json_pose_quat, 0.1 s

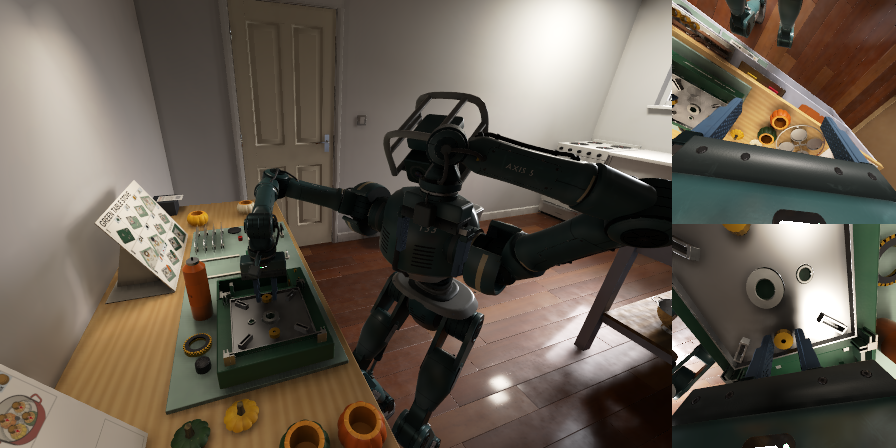R 467 -185 100, 0 0 -100, 88 -47 0, 31. L 308 171 327, 0 0 -100, 0 100 0, 110. Base. Camera 777 419 618, -62 -67 -42, -74 67 2
{"right": {"position": [0.467, -0.185, 0.100], "rotation": [0.001, -0.859, -0.512, 0.000], "gripper": 0.031}, "left": {"position": [0.308, 0.171, 0.327], "rotation": [0.000, -0.001, 1.000, -0.001], "gripper": 0.110}, "base": [0.000, 0.000, 0.000]}

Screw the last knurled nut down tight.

{"right": {"rotation": [0.001, -0.715, -0.699, 0.000]}, "left": {"position": [0.309, 0.171, 0.327]}}
